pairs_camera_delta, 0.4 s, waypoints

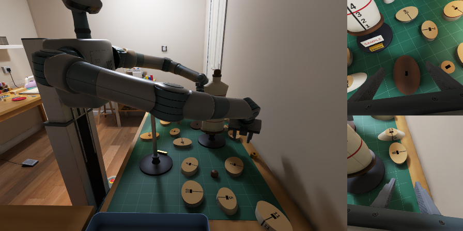R 342 119 861, 23 56 80, 92 14 -36, 53. L 159 4 1139, -15 98 -16, -95 -10 28, 112. Base. Camera 528, -2 -92 -40

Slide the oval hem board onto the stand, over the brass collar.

R: position x=+42 y=+10 z=-49 rotation rx=+0.8 ry=+19.2 rz=+7.9 | L: rotation rx=+0.1 ry=+0.0 rz=+0.1 | base forward=+0 left=+0 turn_left=+0.0
